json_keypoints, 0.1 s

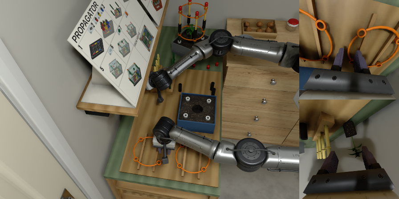R 747 -356 142, 42 -63 -65, 83 56 -1, 66. L 689 -1 61, 0 0 -100, 97 -26 0, 30. Base. Camera 726 545 1093, 1 -63 -77, -100 7 -7
{"right": {"points": [696.0, -280.6, 220.3, 711.2, -380.1, 142.1, 782.2, -331.6, 141.5]}, "left": {"points": [689.1, -1.0, 181.2, 713.0, -7.1, 61.2, 664.9, 5.7, 61.3]}, "base": [0.0, 0.0, 0.000]}

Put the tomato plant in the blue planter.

{"right": {"points": [698.1, -291.8, 205.5, 723.8, -393.3, 132.6, 787.8, -336.1, 126.4]}, "left": {"points": [689.0, -1.1, 181.2, 712.9, -7.3, 61.1, 664.9, 5.5, 61.2]}, "base": [0.1, 0.2, 0.000]}
